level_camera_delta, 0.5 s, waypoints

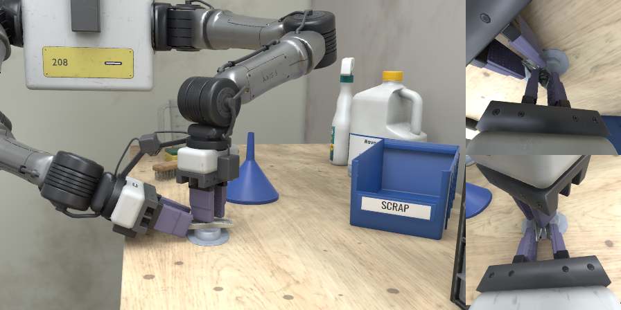R -77 251 748, 90 39 18, 20 0 -98, 26. L -34 237 757, 0 100 0, 55 0 84, 19. Camera 277, 0 19 98, 100 -2 0

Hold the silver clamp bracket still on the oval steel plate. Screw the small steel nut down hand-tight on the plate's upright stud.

R500500500500500500495 L500500500500370500500
